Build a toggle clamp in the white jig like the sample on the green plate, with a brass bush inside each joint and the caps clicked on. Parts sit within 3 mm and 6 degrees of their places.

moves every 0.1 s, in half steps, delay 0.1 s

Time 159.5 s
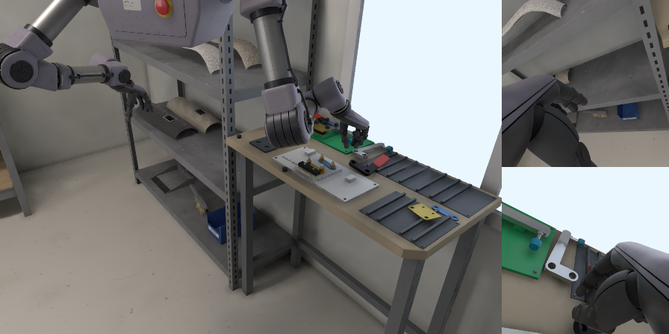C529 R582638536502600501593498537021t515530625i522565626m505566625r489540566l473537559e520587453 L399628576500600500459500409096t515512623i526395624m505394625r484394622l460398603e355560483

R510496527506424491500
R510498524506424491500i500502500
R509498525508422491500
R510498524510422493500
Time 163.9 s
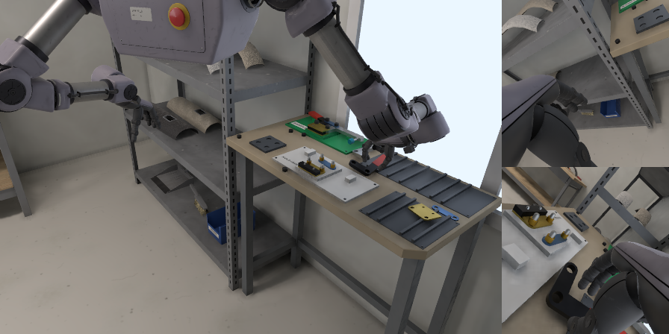C529 R598651523487597521430476567038t515520625i523573626m505573625r489540566l473538560e570580447 L413628538500600500458500409096t515512623i526395624m505394625r484394622l460398603e369560445

R499524501
R500514500
hold
R497504500
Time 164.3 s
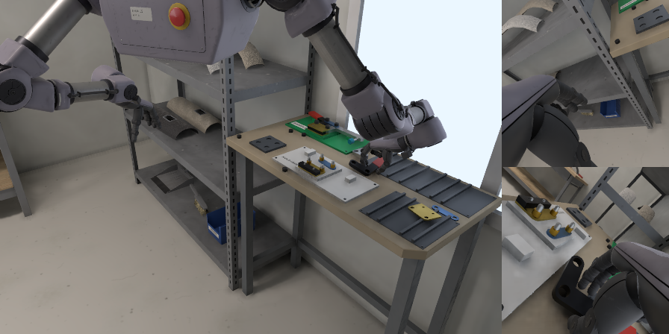C529 R598653523487597521430476567036t516522624i523573626m505573625r489540566l473538560e569580449 L414628538500600500458500409096t515512623i526395624m505394625r484394622l460398603e369560445

Rt499497500
hold
Rt499501500i500497500m500498500
Rt499504500i499494499m500495500
Ri499494499m500495500
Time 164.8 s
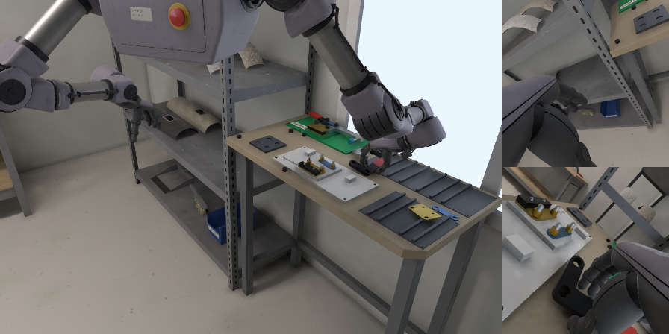C529 R598653523487597521430477567037t515521624i523572626m505573625r489540566l473538560e569580449 L414628538500600500458500409096t515512623i526395624m505394625r484394622l460398603e369560445

Rt500504500i499495500m500495500
Rt500503500i500496500m500495500
Rt500503500i500496500m500495500
Rt500503500i500501500m500495500
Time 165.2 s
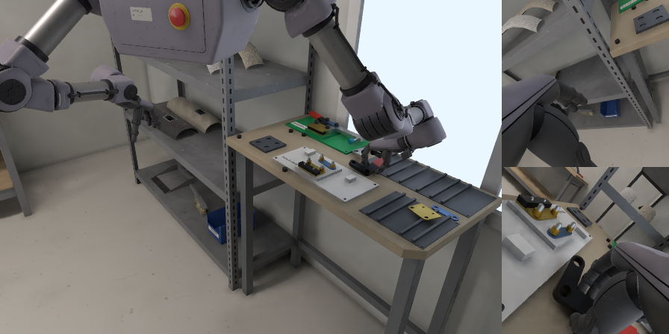C529 R598654523487597521430476567024t515526624i522565625m505566625r489540566l473538560e569580449 L414628538500600500458500409096t515512623i526395624m505394625r484394622l460398603e369560445

Rt500499500i500499500m500499500
Rt501510498i500494499m500495498r500500499l500500499
Rt502520494i499489497m500490495r500500497l500500497
R500496500500498500500t503527491i499487496m500487494
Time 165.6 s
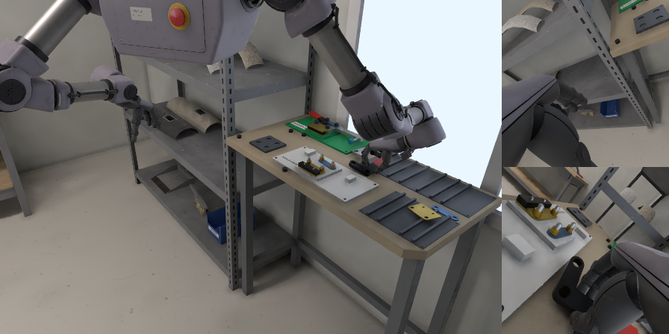C529 R598654523487597521430476567021t515528624i522564625m505564625r489540565l473538559e569580449 L414628538500600500458500409096t515512623i526395624m505394625r484394622l460398603e369560445

R499472499497490497500r500500497l500500498
R497444494493478493500t503527490i499486495m500486494r500500497l500500498
R491430483489460489500l500500498
R484426468484446485500r500500497l500500498
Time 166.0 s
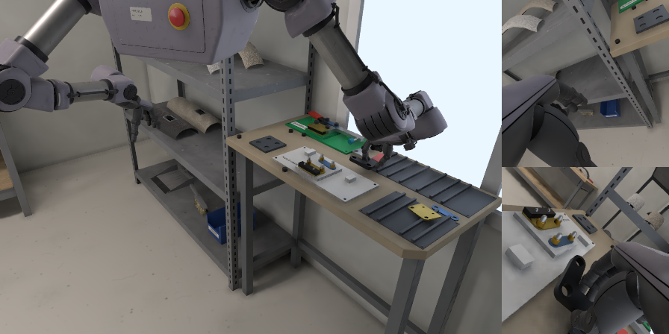C529 R597645521489598514419483556019t515529624i522563625m505563625r489540561l473538555e571579447 L413628538500600500458500409096t515512623i526395624m505394625r484394622l460398603e369560445

R476440451483440483500
R468458438484440482500r500501497l500501498
R467478437490450485500
R471490447494464489500
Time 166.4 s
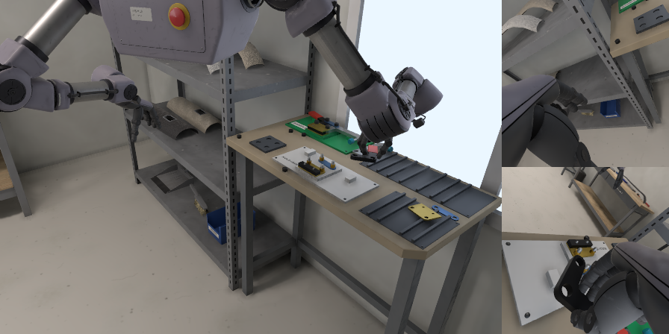C529 R591635509499600502402499520019t515529624i522563625m505563625r488541557l473539553e570579442 L413628538500600500458500409096t515512623i526395624m505394625r484394622l460398603e369560445

R484496468496482493500r500501499l500501498
R494498489499494499500
hold
Rr500502499l500501499
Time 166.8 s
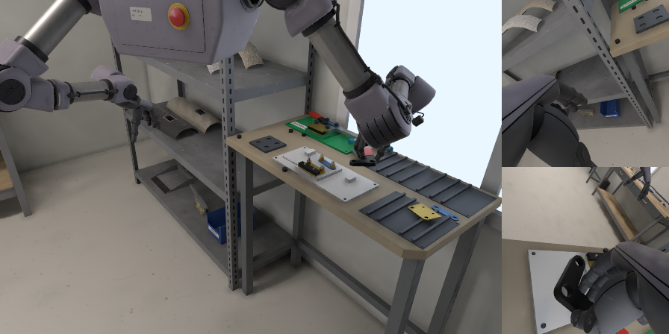C529 R589635505502600500401502512019t515529624i522563625m505563625r488542556l472539551e569579439 L413628538500600500458500409096t515512623i526395624m505394625r484394622l460398603e369560445

hold
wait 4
R500500503 B499500503
B497499513
R500498500 B493497528
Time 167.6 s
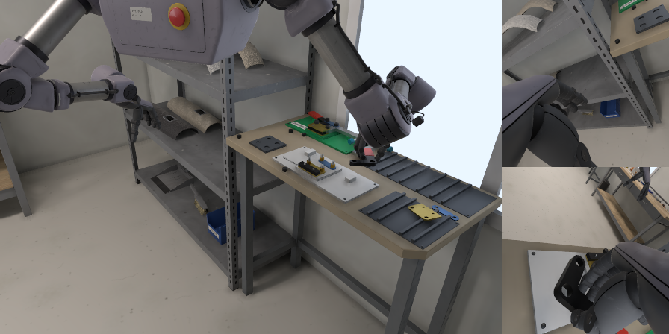C529 R589635505502600500401502512019t515529624i522563625m505563625r488543555l472540551e569579439 L413628537500600500458500409096t515512623i526395624m505394625r484394622l460398603e369560445

B488495543
B484494555
B481493564
B480492572
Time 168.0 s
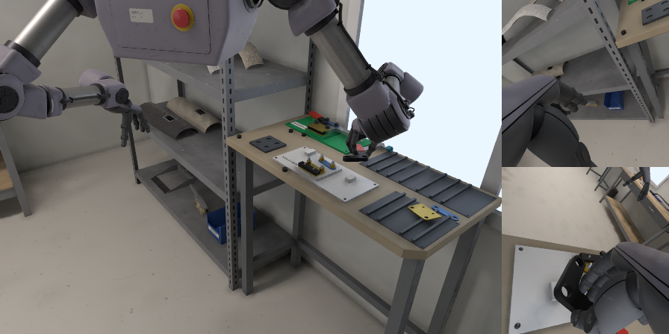C529 R582635516502600500400502498019t515529624i522563625m505563625r488543555l472540551e572579450 L404628524500600500471500404096t515512623i526395624m505394625r484394622l460398603e373560423

B479491575
B479491574
B480491571
B481492567
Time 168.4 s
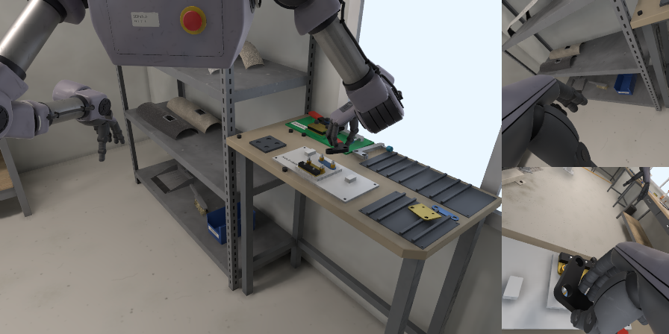C529 R571635529502600500402502479019t515529624i522563625m505563625r488543555l472540551e573579461 L394628504500600500490500401096t515512623i526395624m505394625r484394622l460398603e381560402

B484494556
B488495544
B492496531
B496498517
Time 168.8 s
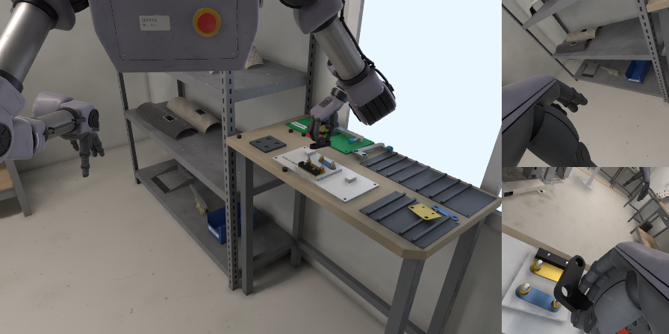C529 R558635539502600501407502463019t515529624i522563625m505563625r488543555l472540551e572579472 L388628484500600500507500400096t515512623i526395624m505394625r484394622l460398603e393560381

hold
hold
hold
hold
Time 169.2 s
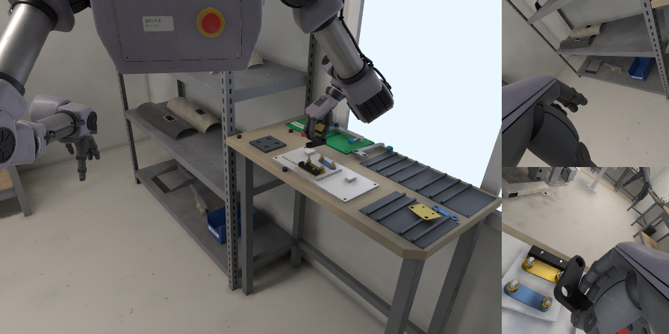C529 R556635541502600501408502460019t515529624i522563625m505563625r488543555l472540551e572579474 L387628481500600500510500400096t515512623i526395624m505394625r484394622l460398603e396560378

hold
R500500500502500501500
R501514496510500508500
R502526491520498513500
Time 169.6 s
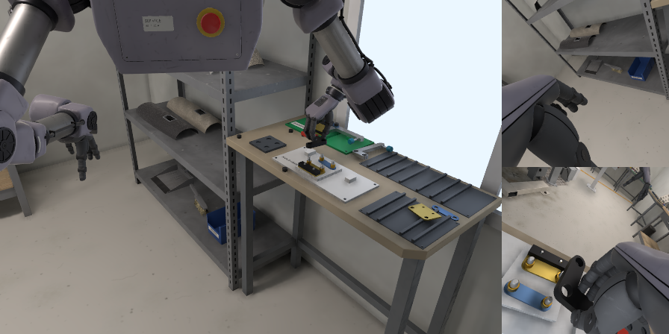C529 R556636541500600504408501460019t515529624i522563625m505563625r488543555l472540551e573579473 L387628481500600500510500400096t515512623i526395624m505394625r484394622l460398603e396560378

R504528491520498513500
R503520495515498508500
R499510498
R499502498503500503500
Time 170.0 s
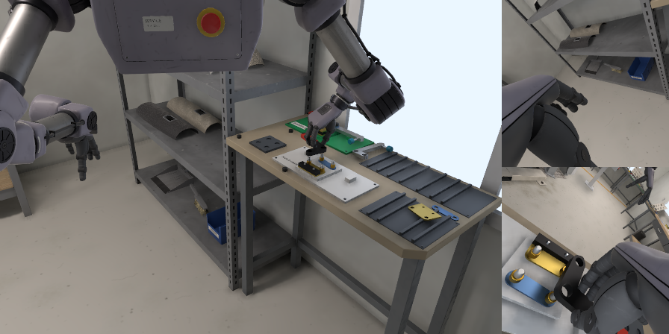C529 R556641540493599514409500459019t515529624i522563625m505563625r488543555l472540551e575577469 L387628481500600500510500400096t515512623i526395624m505394625r484394622l460398603e396560378

hold
hold
hold
hold
R501500502
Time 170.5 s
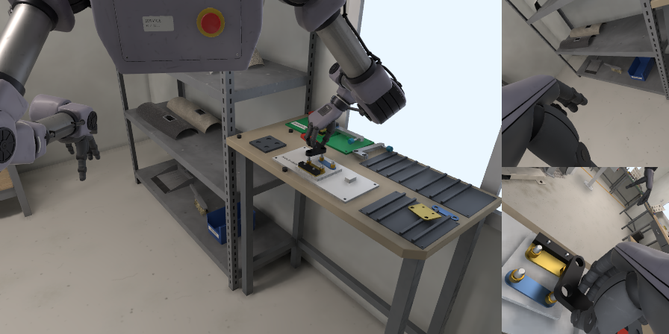C529 R556641540492599515409499459019t515529624i522563625m505563625r488543555l472540551e576577468 L387628481500600500510500400096t515512623i526395624m505394625r484394622l460398603e396560378

R499506502
R498510501
R498510501
R500510500
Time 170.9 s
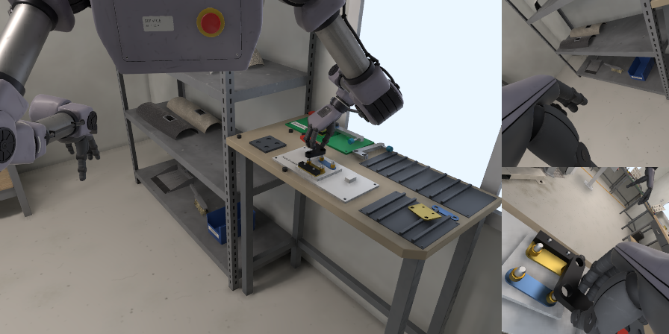C529 R556643540492599514409499459019t515529624i522563625m505563625r488543555l472540551e574578468 L387628481500600500510500400096t515512623i526395624m505394625r484394622l460398603e396560378

R499510502
R501510502
R501508504
R501508504
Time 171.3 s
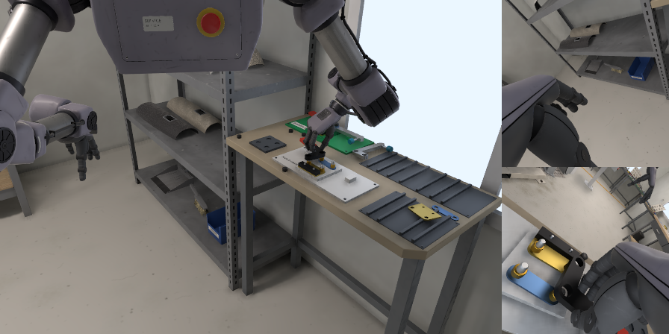C529 R556646540492599514409499459019t515529624i522563625m505563625r488543555l472540551e573579469 L387628481500600500510500400096t515512623i526395624m505394625r484394622l460398603e396560378

R501508504
R500508500
R499504498
R499502498
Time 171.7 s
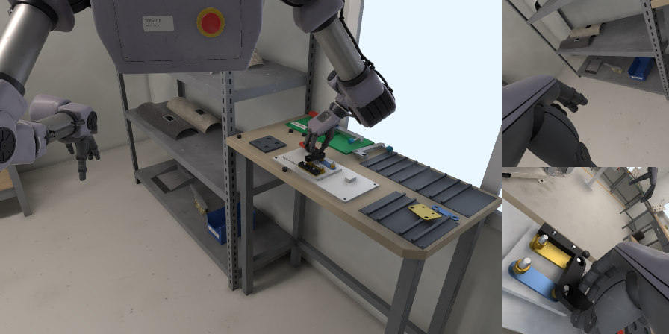C529 R555647541492599514409499459019t515529624i522563625m505563625r488543555l472540551e571580470 L387628481500600500510500400096t515512623i526395624m505394625r484394622l460398603e396560378

R499502496
R499502496
R499504498
R500508500
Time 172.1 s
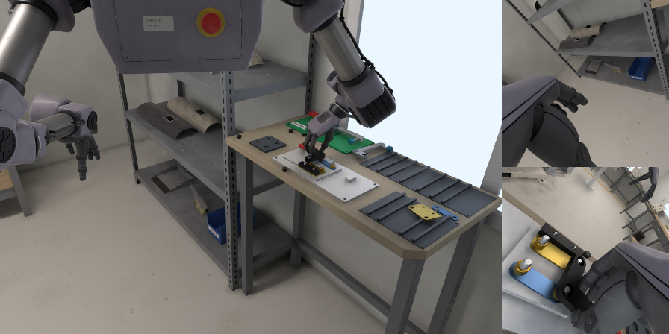C529 R555648540492599515409499459019t514529624i522563625m505563625r488543555l472540551e571580469 L388628481500600500510500400096t515512623i526395624m505394625r484394622l460398603e396560378

R500510500
R500512500
hold
hold
R499498498
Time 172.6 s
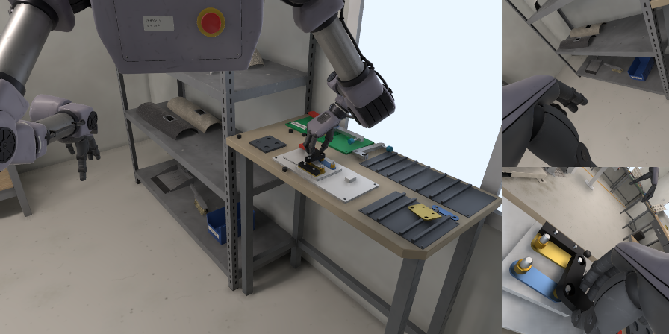C529 R555648540492599515409499459019t514529624i522563625m505563625r488543555l472540551e571581470 L388628481500600500510500400096t515512623i526395624m505394625r484394622l460398603e396560378

R499486498
R500478500
R502472501
R501480502
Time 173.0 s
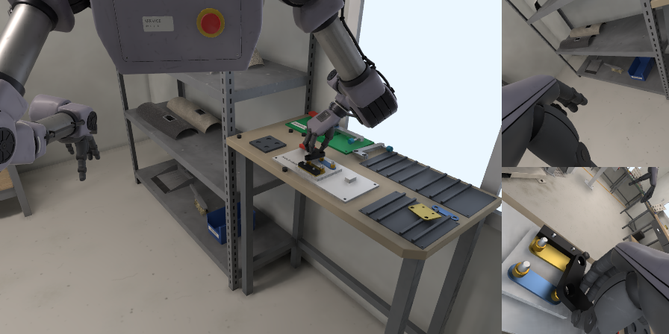C529 R555645540492599515409499459019t514529624i522563625m505563625r488543555l472540551e573579469 L387628481500600500510500400096t515512623i526395624m505394625r484394622l460398603e396560378

R500490500
hold
hold
hold
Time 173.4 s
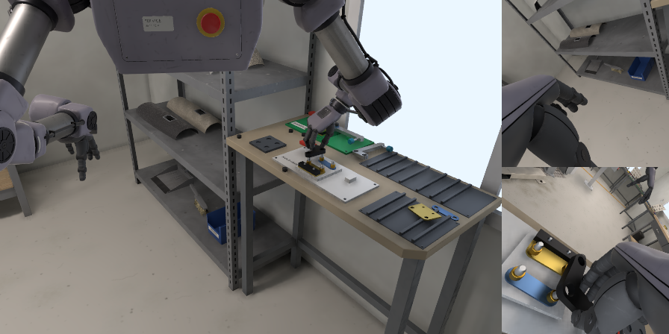C529 R555644540492599514409499459019t514529624i522563625m505563625r488543555l472540551e574579468 L387628481500600500510500400096t515512623i526395624m505394625r484394622l460398603e396560378

hold
hold
R502498501
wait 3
R500498500502500499500
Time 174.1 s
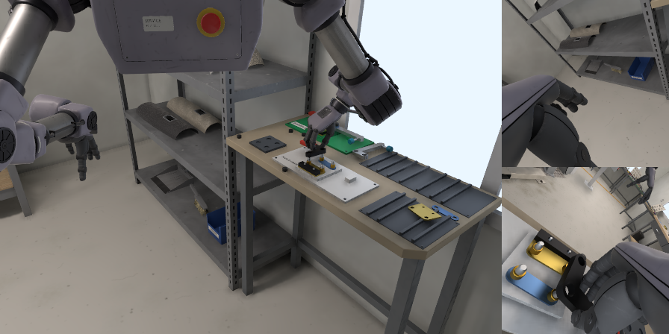C529 R556644540492599514409499459019t514529624i522563625m505563625r488543555l472540551e574578469 L387628481500600500510500400096t515512623i526395624m505394625r484394622l460398603e396560378

R501494498509500504500
R501490496515500508500
R505490495518502512500t505526490
R503492497520502511500
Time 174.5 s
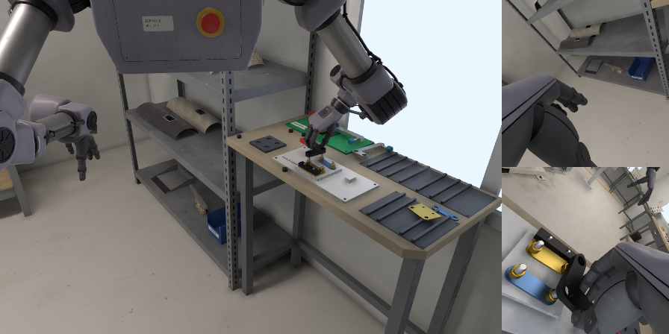C529 R556643540490597520409499459019t514529624i522563625m505563625r488543555l472540551e577576466 L387628481500600500510500400096t515512623i526395624m505394625r484394622l460398603e396560378

R501498498
R499506498505500505500
R498510501
R500510500
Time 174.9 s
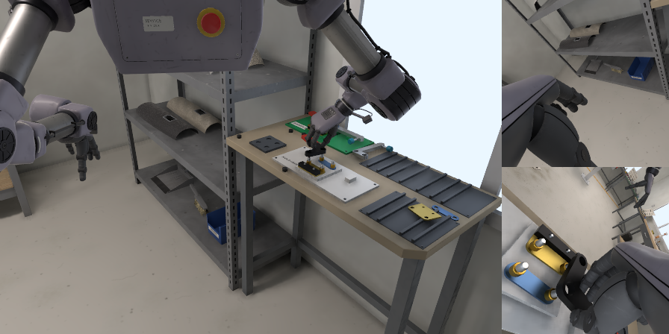C529 R556643540484594529409497460019t516529624i522563625m505563625r488543555l472540551e581573462 L387628481500600500510500400096t515512623i526395624m505394625r484394622l460398603e396560378

R502510499
R501510502
R501510504
R501510504
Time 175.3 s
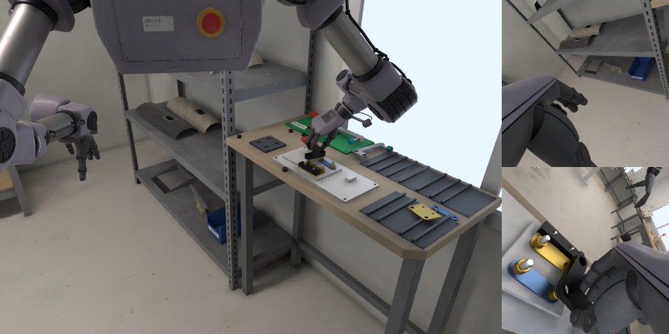C529 R556645540484594529409497459019t516529624i522563625m505563625r488543555l472540551e580574463 L387628481500600500510500400096t515512623i526395624m505394625r484394622l460398603e396560378

R501508504
R501508502t502527490
R500506500
R499504498
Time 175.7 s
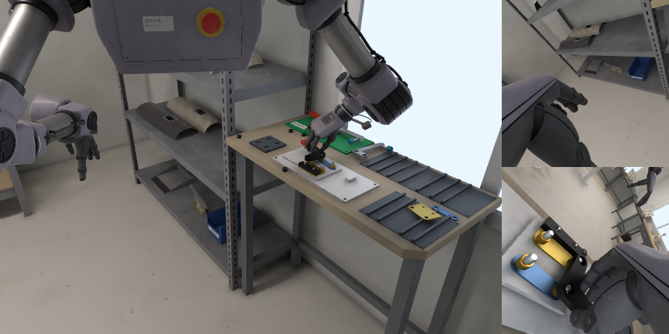C529 R556647540484594529409497459019t516529624i522563625m505563625r488543555l472540551e578576464 L387628481500600500510500400096t515512623i526395624m505394625r484394622l460398603e396560378

R499502496
R498504494
R499504496
R499506498
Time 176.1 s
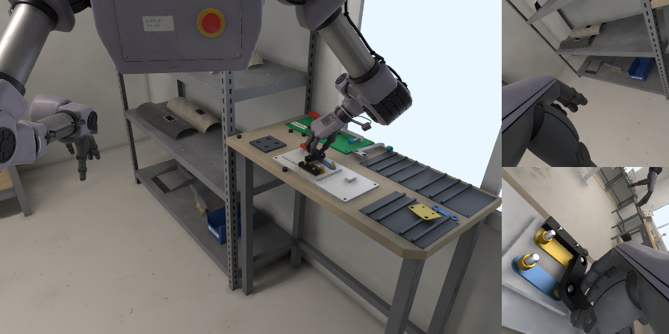C529 R556648540484594529409497459019t515529624i522563625m505562625r488543555l472540551e578576463 L388628481500600500510500400096t515512623i526395624m505394625r484394622l460398603e396560378

R499510498
R499512498
R499512498i499487496m500488495
hold
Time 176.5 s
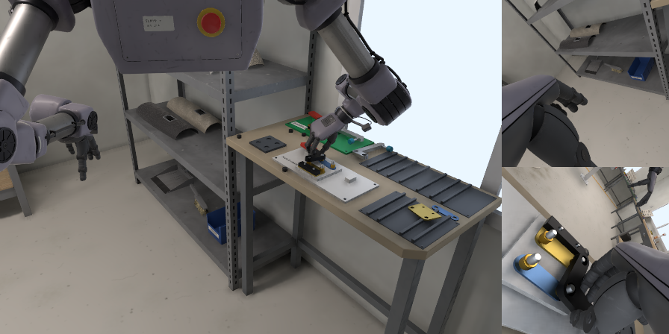C529 R556648540484594529409496460019t516528624i522562625m505562624r488543555l472540551e577577464 L388628481500600500510500400096t515512623i526395624m505394625r484394622l460398603e396560378

hold
R499500498500500500500
Rt501528489i499488496m500490496
hold
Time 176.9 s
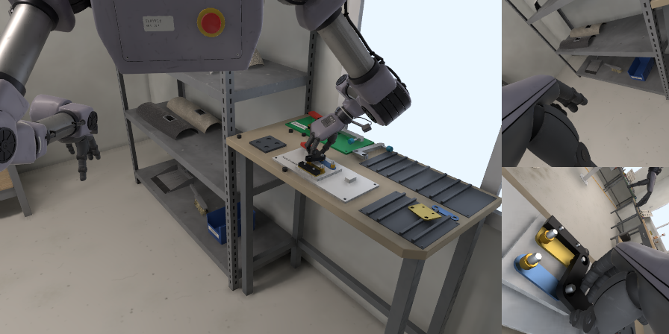C529 R556648540483594528409496460019t516528624i522563625m505562624r488543555l472540551e577576464 L388628481500600500510500400096t515512623i526395624m505394625r484394622l460398603e396560378

hold
R500498500500500500500
hold
hold
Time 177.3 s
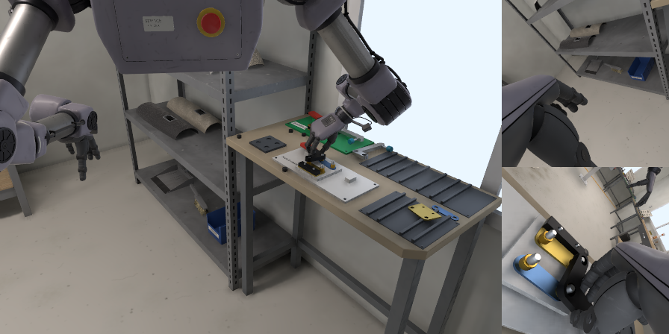C529 R556648540483594528409496460019t515529624i522563625m505563624r488543555l472540551e578576464 L387628481500600500510500400096t515512623i526395624m505394625r484394622l460398603e396560378

hold
hold
R500498500
hold
